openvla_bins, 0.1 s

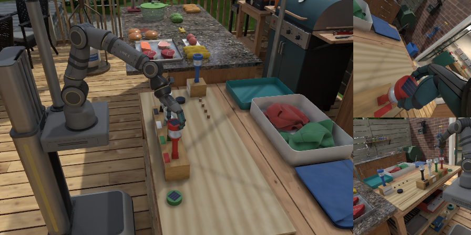R -5 23 1085, 1 84 54, 65 41 -64, 51, tips 13 6 105, 20 69 105, 5 69 105. Base. Camera 872, 0 -84 -55

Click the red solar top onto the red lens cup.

128 129 129 128 128 127 114 128 128 128 128 128 128 128 128 128 128 128 128
